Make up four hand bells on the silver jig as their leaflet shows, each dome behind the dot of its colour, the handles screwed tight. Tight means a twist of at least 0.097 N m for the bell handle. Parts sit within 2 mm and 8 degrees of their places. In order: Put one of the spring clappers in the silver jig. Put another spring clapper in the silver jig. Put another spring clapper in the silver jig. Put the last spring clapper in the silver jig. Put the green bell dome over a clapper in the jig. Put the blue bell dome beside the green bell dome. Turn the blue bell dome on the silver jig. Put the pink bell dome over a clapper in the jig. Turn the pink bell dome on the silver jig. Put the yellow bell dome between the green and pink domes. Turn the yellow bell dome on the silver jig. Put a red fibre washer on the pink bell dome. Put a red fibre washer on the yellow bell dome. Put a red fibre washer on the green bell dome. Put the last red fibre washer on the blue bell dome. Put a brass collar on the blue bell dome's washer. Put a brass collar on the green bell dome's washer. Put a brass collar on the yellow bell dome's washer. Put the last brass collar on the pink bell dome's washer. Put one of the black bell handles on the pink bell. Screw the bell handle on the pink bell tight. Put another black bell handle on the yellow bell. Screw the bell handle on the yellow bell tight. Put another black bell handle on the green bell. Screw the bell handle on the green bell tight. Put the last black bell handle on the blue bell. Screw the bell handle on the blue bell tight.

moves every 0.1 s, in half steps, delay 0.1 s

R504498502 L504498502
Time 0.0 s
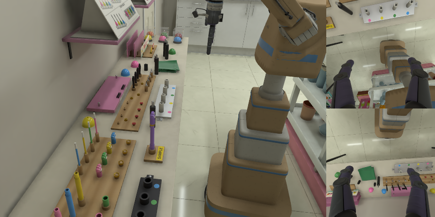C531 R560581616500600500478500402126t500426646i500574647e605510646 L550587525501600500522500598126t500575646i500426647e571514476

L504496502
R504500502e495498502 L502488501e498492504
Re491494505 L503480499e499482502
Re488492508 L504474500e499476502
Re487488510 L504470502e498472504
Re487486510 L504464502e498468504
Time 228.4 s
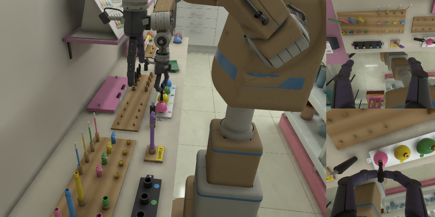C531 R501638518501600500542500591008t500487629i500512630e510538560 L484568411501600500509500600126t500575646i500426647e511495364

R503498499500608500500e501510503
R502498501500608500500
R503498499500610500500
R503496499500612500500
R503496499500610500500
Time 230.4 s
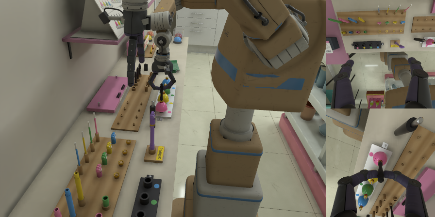C531 R500639518500600500403500477008t500487629i500512630e512547564 L483568411501600500509500600126t500575646i500426647e511495364

hold
hold
hold
Rt500506497i500490495
R504496500t500502499i500496498
Rt500499500i500501500
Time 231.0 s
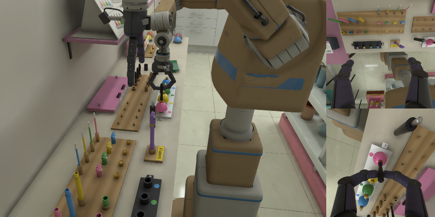C531 R500638517500600500403499478009t500487629i500512630e512547564 L483568411501600500509500600126t500575646i500426647e511495364

R503496499501494498500t500497500i500503500e496492494
R503496499501456498500t500496500i500503500e495490491
R503498499500416500500
R502498501499398502500i500502500
R502496501499396502500e496484494
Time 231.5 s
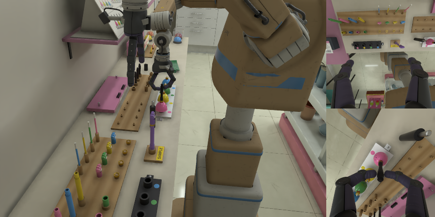C531 R501638517500600500410500456016t500483630i500515630e511545563 L483568411501600500509500600126t500575646i500426647e510495364

R502496501500396500500
R503498499500394500500i500501500
R503498499500396500500
R503498499500398500500
R502498501502396501500e494484489
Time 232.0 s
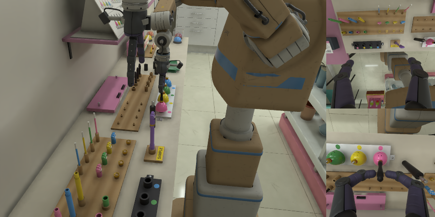C531 R501638517500600500499500400019t500482630i500517630e511542563 L483568411501600500509500600126t500575646i500426647e510495364

R502496501502394501500
R503496499500394500500
R503498499500394500500
R502498501500398500500e496486489
R502496501500396500500
